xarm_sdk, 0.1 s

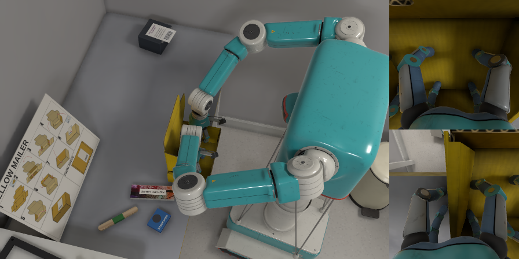R 439 31 821, 0 0 -100, 58 81 0, 58, tips 0 -27 123, 45 0 123, 0 45 123, -28 0 123. L 416 169 815, 1 -1 -100, -81 59 -1, 86, tips 0 50 123, 54 0 123, 0 -50 123, -53 0 123. Base. Camera 145 850 2283, 18 -48 -86, -92 -38 2
right.set_servo_cartesian([438.6, 30.8, 821.5, 179.7, 0.0, 144.3])
right.set_gripper_position(392)
right.move_thumb(0.0, -26.7, 123.0)
right.move_index(45.3, 0.0, 123.1)
right.move_middle(0.0, 44.9, 122.8)
right.move_ring(-28.2, 0.0, 123.4)
left.set_servo_cartesian([416.0, 169.3, 814.6, -179.4, 0.0, -125.9])
left.set_gripper_position(581)
left.move_thumb(0.0, 50.0, 122.6)
left.move_index(53.9, 0.0, 122.9)
left.move_middle(0.0, -49.6, 123.1)
left.move_ring(-52.9, 0.0, 122.8)
base.move(0.0, 0.0, 0.0)

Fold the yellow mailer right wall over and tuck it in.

right.set_servo_cartesian([439.6, 30.7, 820.6, 179.8, 0.0, 144.3])
right.set_gripper_position(357)
right.move_thumb(0.0, -21.7, 123.0)
right.move_index(45.2, 0.0, 123.2)
right.move_middle(0.0, 43.3, 123.5)
right.move_ring(-22.2, 0.0, 123.4)
left.set_servo_cartesian([414.0, 170.9, 804.1, -180.2, 0.1, -125.8])
left.set_gripper_position(590)
left.move_thumb(0.0, 50.1, 122.6)
left.move_index(57.9, 0.0, 123.9)
left.move_middle(0.0, -51.2, 123.2)
left.move_ring(-56.3, 0.0, 123.9)
base.move(-0.2, 0.0, 0.0)
